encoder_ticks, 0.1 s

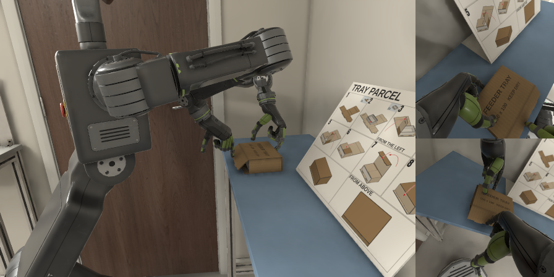R joints 101 12 -112 125 67 -91 159, 359 -21 42, 0 20 -98, 77 -63 -13, 61, tips 15 -5 125, 15 97 126, 6 44 75, -10 40 66, -22 39 59. L joints 90 -1 -101 49 118 -68 -2, 510 -86 59, -50 8 -86, -51 77 37, 47, tips 15 -5 123, 15 -89 124, 6 -44 75, -10 -41 66, -22 -39 60. Torso joints 426. Base. Camera -73 -725 354, 46 83 -30, 86 -50 -5
3196,2180,773,3474,2810,1011,3858,61,15,-5,125,15,97,126,6,44,75,-10,40,66,-22,39,59,3072,2038,901,2601,3393,1272,2026,47,15,-5,123,15,-89,124,6,-44,75,-10,-41,66,-22,-39,60,426,0,0,2048

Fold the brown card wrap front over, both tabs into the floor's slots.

3156,2147,764,3445,2791,968,3862,62,15,-5,125,15,100,125,6,44,75,-10,40,65,-21,39,59,3073,2037,901,2598,3393,1271,2025,47,15,-5,123,15,-89,124,6,-44,75,-10,-41,66,-21,-39,60,426,0,0,2048
